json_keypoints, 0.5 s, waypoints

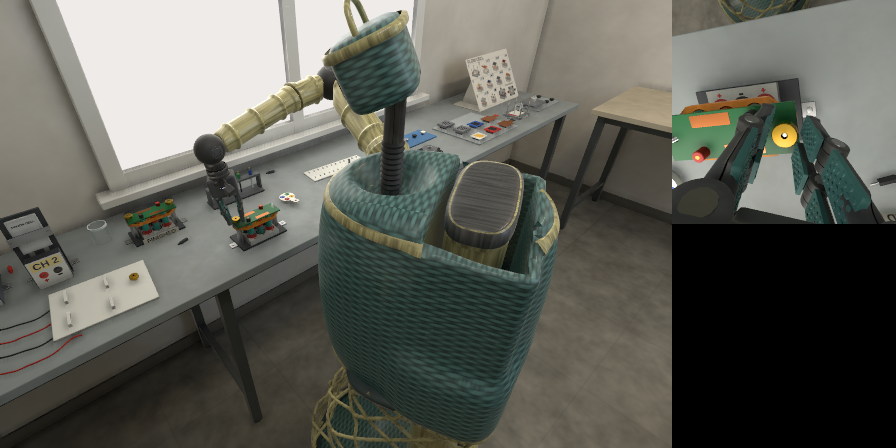R 597 -127 962, -10 -8 -99, 76 64 -12, 29. Base. Camera -150 647 1637, 37 -73 -58, -90 -43 -3
{"arm": {"points": [608.8, -118.1, 1081.2, 578.3, -143.0, 965.2, 615.6, -111.4, 959.1]}, "base": [0.0, 0.0, 0.000]}

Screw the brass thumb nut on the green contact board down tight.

{"arm": {"points": [609.9, -118.6, 1080.8, 602.0, -151.9, 963.2, 594.2, -103.3, 960.3]}}
